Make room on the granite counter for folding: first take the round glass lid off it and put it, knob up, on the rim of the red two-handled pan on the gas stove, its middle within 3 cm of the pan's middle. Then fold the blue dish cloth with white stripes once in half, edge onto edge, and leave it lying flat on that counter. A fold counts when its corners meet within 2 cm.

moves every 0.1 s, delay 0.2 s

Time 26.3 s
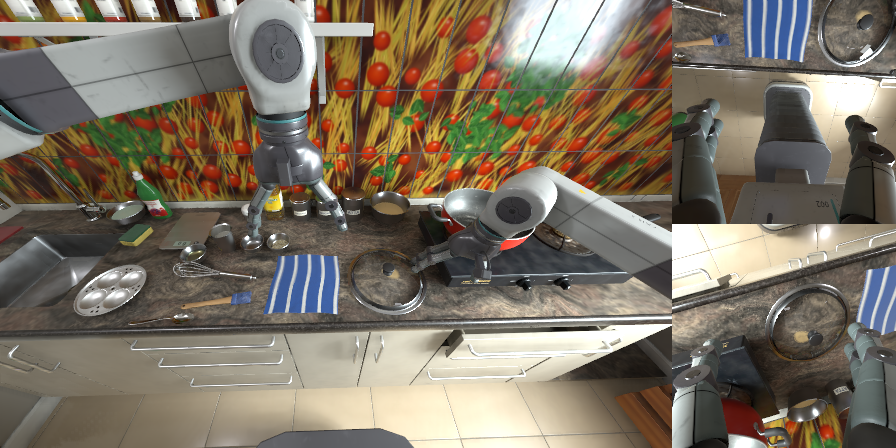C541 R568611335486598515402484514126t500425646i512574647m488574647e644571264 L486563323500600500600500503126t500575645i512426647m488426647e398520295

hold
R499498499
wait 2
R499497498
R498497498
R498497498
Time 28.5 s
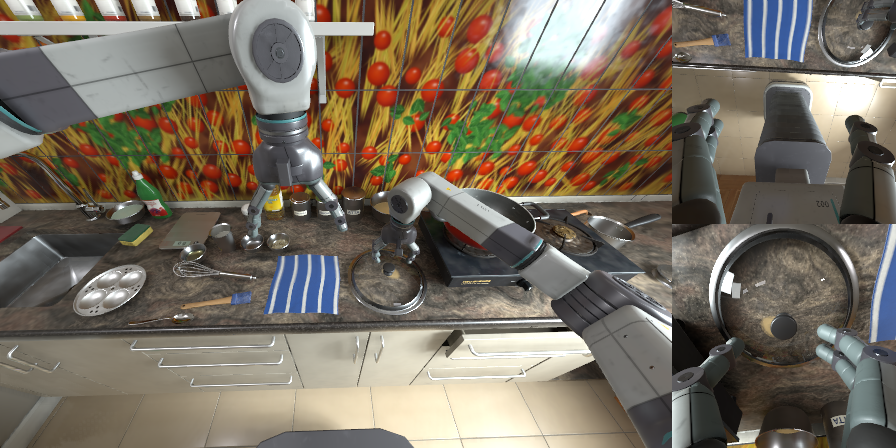C541 R546635365502600506401501515074t500450646i512541647m488541647e613587296 L486563323500600500600500503126t500575645i512426647m488426647e398520295

Rt500509500i500496500m500496500
Rt500501499i500495499m500495499
Rt500509498i500490498m500490498 L499499499
Rt500502500i500499500m500499500
Ri500503501m500503501
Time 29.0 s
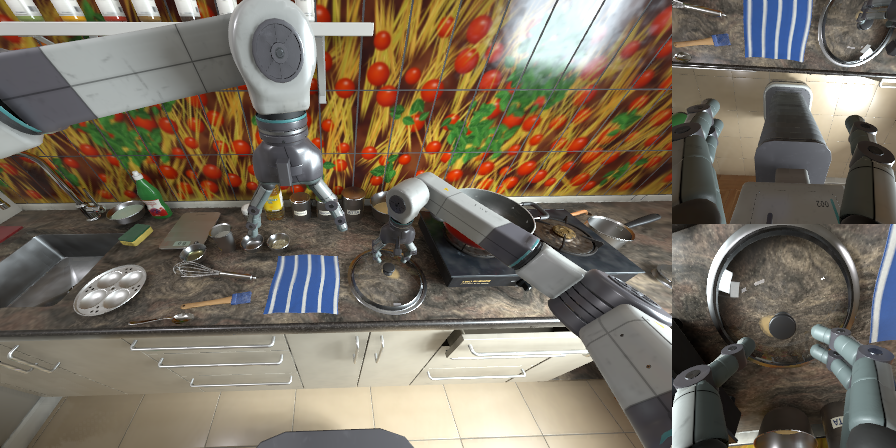C541 R545635365502600506401501515058t500460645i512535646m488535646e612587297 L486563323500600500600500503126t500575645i512426647m488426647e398520295

R501499499
hold
Ri500501500m500501500
hold
hold
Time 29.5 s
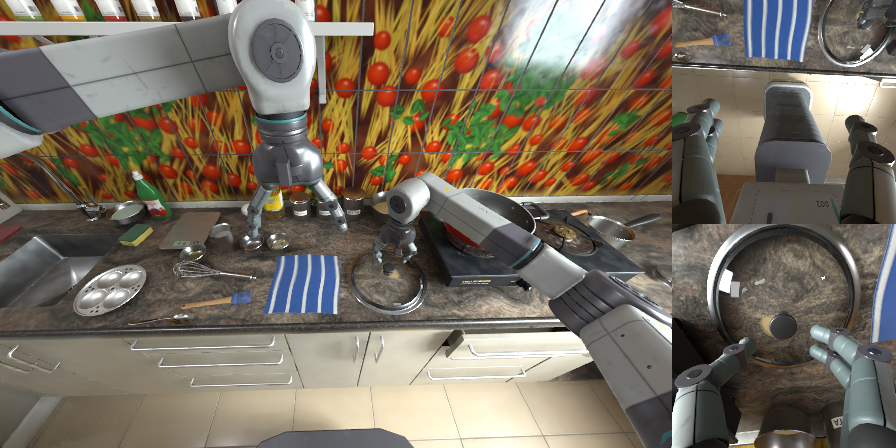C541 R546635365502600506401501515056t500463646i512536647m488536647e612587296 L486563323500600500600500503126t500575645i512426647m488426647e398520295

R500507499
R500516499
R500524500
R500524500
R500523499
R500517500
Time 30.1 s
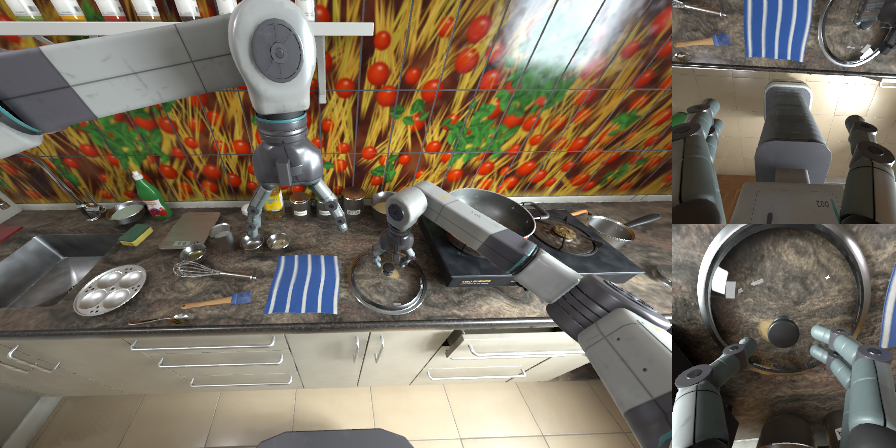C541 R546643366502600506401501515056t500463646i512536647m488536647e612589296 L486563323500600500600500503126t500575645i512426647m488426647e398520295

R500509500
hold
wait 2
Rt500503500i500497500m500497500 Lt500497500i500503500m500503500
Rt500505500i500495500m500495500 Lt500492500i500509500m500509500
Rt500505500i500495500m500495500 Lt500488500i500512500m500512500
